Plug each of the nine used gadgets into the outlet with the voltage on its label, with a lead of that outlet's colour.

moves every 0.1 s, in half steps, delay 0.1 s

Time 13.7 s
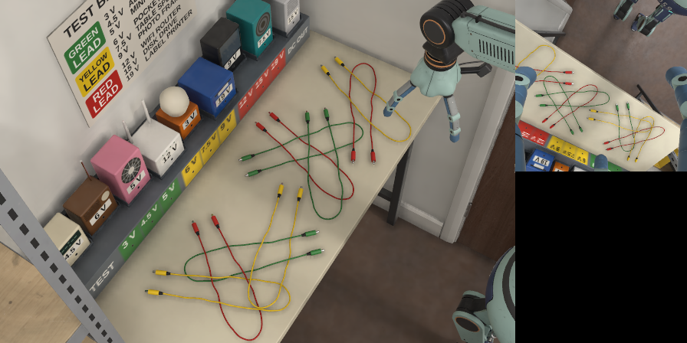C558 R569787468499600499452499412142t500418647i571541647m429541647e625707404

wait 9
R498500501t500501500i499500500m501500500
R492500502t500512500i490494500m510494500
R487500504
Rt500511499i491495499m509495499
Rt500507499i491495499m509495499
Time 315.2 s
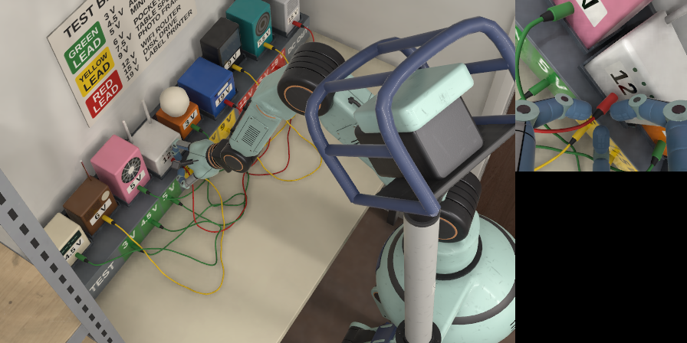C558 R430856485434567533522475594022t500481633i516510633m484510633e509738450

hold
R499502498502502504500
R498506496503502505500t500506500i496497500m504497500
hold
Ri496497500m505497500
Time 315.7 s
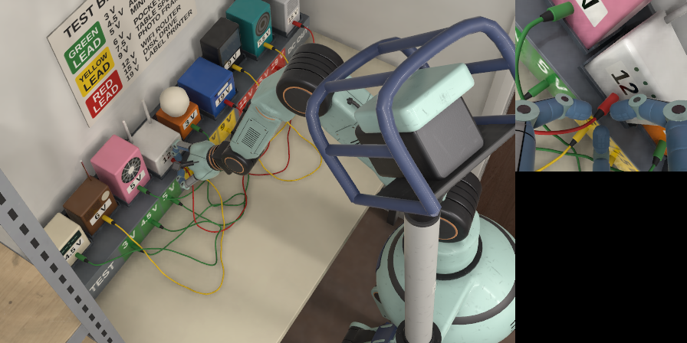C558 R430857485433566534523475594021t500482633i516509633m484509633e509739450

Rt500505500i495497500m505497500
Rt500505500i495498500m505498500
Rt500505500i495498500m505497500
Rt500500499i500500499m505497499
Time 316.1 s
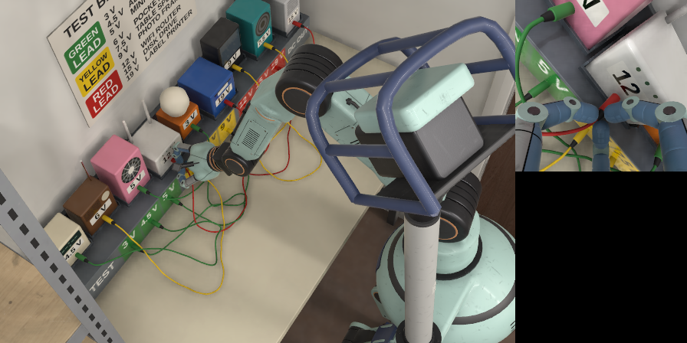C558 R430857485433565534523475594006t500489633i510506633m491506633e508739450

Rt500502498i497498498m503498498
Rt500505497i494496496m506496495
Rt500506497i494496496
Rt500505498i496498498m505497496
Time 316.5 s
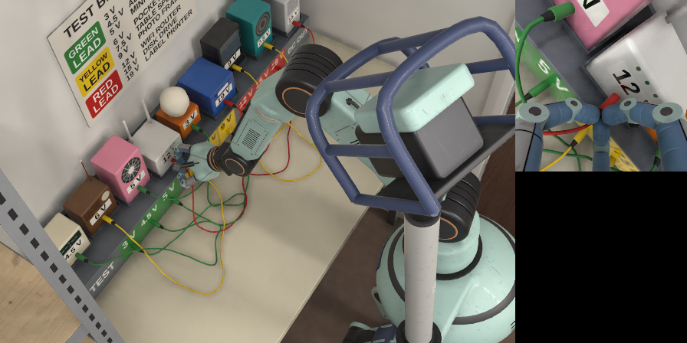C558 R430857485433566534523475594002t500490633i507504631m492505633e508739450

R499496503
R496494506t500505497i497498498m506495495
R495496507501500502500t500506496i496497497m507494494
R492498506i495497497m508494494
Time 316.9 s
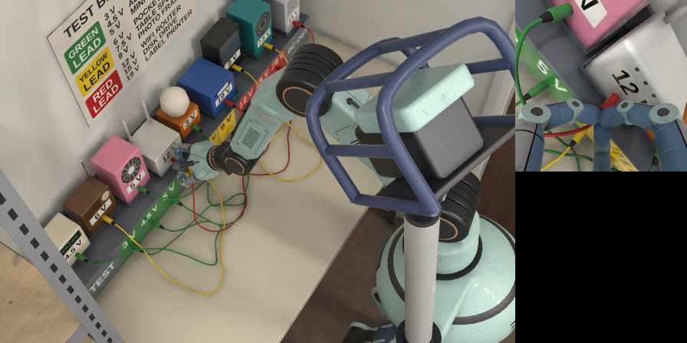C558 R430857485433566534523475594001t500491633i506503631m492506634e509738450

R488500508t500507496i495497496m509494493
R487500511t500507495i494496495m510494492
Rt500508495m511493492
R490498507
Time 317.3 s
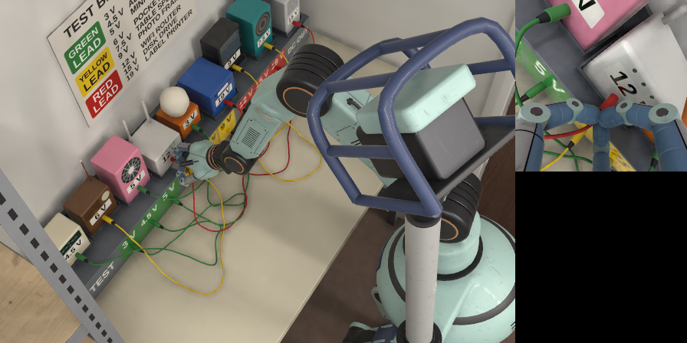C558 R429857486432565534523475594001t500490633i505503630m491505633e508739450

R495498503i494497496m511494492
R498498501
R500500500
hold
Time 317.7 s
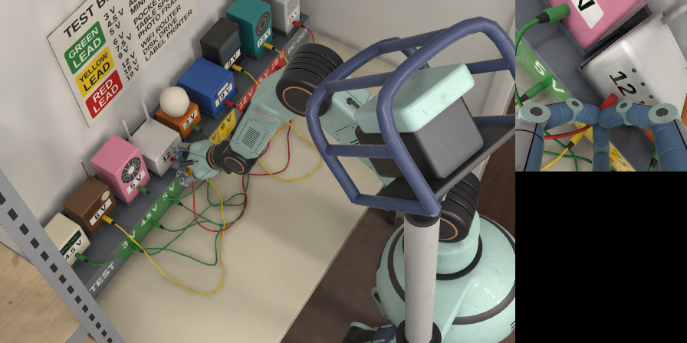C558 R429856486432565534523475594001t500490633i505503630m491505633e509738450

hold
Rt500506495i495497496m509494492
Rt500500497i502501499m502498496
Rt500493499i509505501m495503498
Rt500491500i511507502m492504499
Rt500491501m491505501
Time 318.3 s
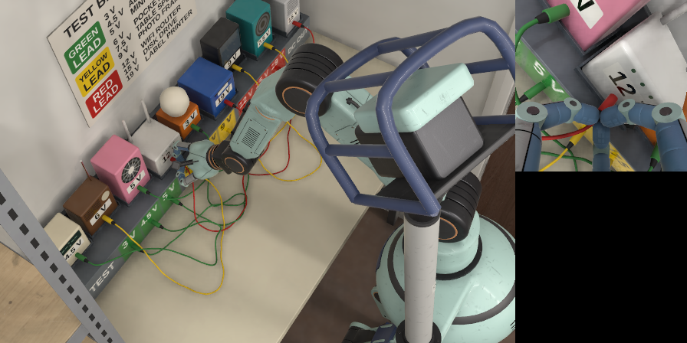C558 R429856486432565534524475594012t500485632i511507631m488507631e509739450

Rt500495501m495503501
Rt500499500i502501501
hold
R502500499
R504498498
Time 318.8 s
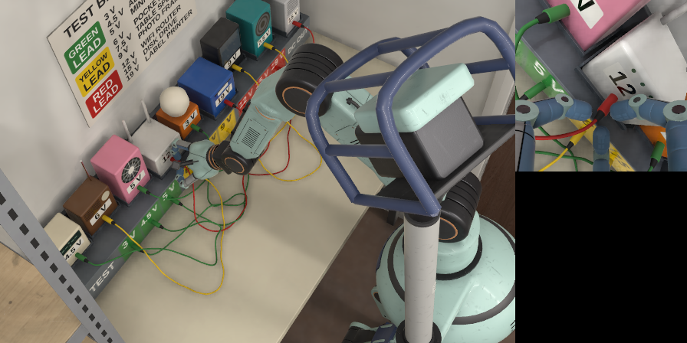C558 R429856486432565534524475594022t500481633i516510633m483510633e509739450

R506494495
R508490494
R514480491
R520466486
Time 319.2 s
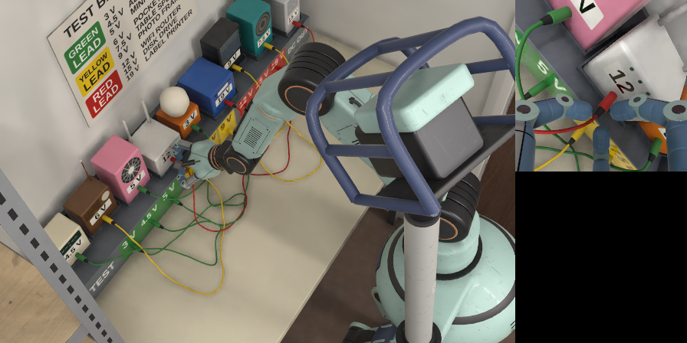C558 R431855485432565534524475594022t500481633i516510633m483510632e510737449

R528462480499500498500t500488501i510505500m491505500
R539466475
R549466468497500495500
R559464461494500492500t500497499m496502500
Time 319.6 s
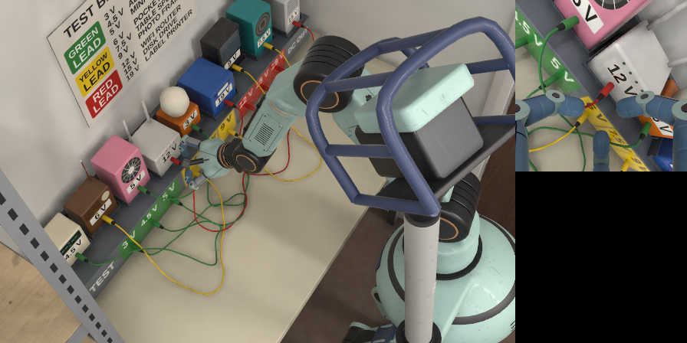C558 R438847480433566534523475594040t500471633i524513633m476514633e516730446

R567462455492500488500
R569462454491500486500
R567462455491500486500
R562468459492500488500
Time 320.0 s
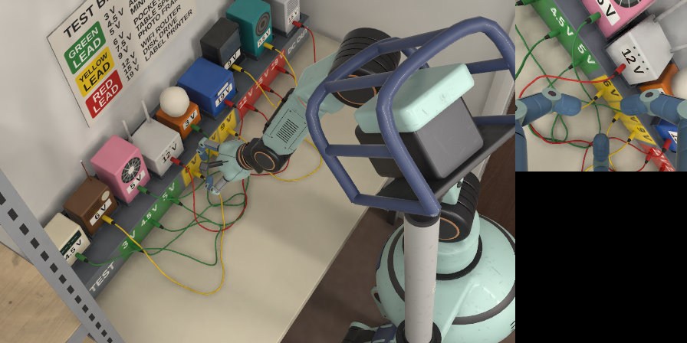C558 R453839470438573530521478595044t500470632i526515633m474515633e530719439

R554474465494500492500
R543478470497500495500
R528486480498500496500
R512494492
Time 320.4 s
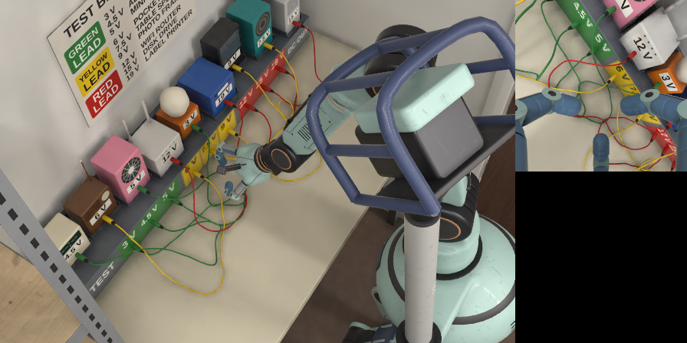C558 R464833463442577528520480596044t500470632i526515633m474515633e543712433

hold
hold
hold
hold
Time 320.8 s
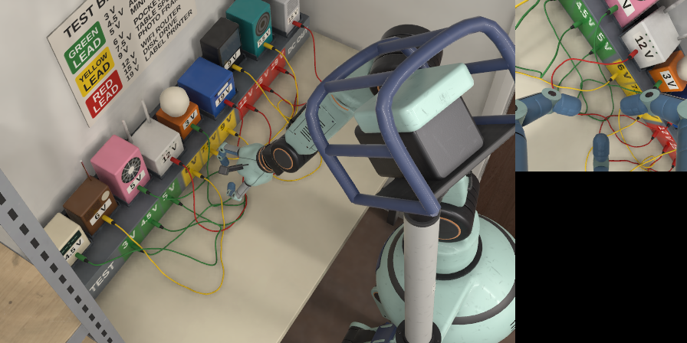C558 R464833462442577527520481596044t500470632i526515633m474515633e545711432

hold
hold
hold
hold
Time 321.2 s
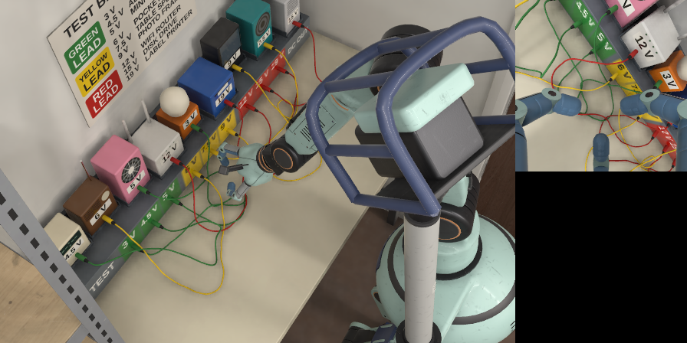C558 R464833462443577527520481596044t500470632i526515633m474515633e545711432

hold
hold
hold
hold
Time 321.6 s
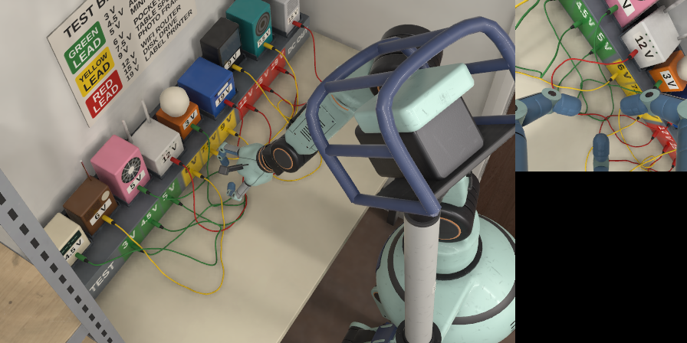C558 R464833462442577527520481596044t500470632i526515633m474515633e545711432

done
